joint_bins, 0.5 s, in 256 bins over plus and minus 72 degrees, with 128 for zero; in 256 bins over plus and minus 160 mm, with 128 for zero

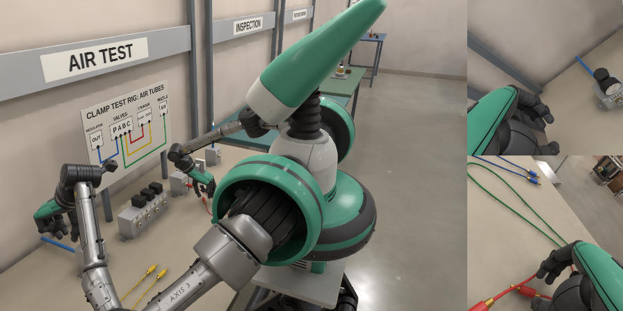R joints 80 36 -110 57 -87 99 -4, 458 -354 41, 0 0 -100, -90 -44 0, 24, tips 15 27 124, 24 67 125, 6 67 125, -10 40 66, -22 39 59. L joints 38 48 -25 116 42 -90 35, 501 242 254, 0 0 -100, -100 0 0, 24, tips 15 -27 124, 24 -66 125, 6 -66 125, -10 -41 66, -21 -39 60. Torso joints 370. Base. Camera -136 691 798, 37 -82 -44, -91 -41 1

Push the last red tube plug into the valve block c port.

123 123 128 120 127 124 124 66 128 128 128 128 128 128 128 128 128 128 128 128 128 128 128 128 128 128 128 128 128 128 65 128 128 128 128 128 128 128 128 128 128 128 128 128 128 128 128 128 128 128
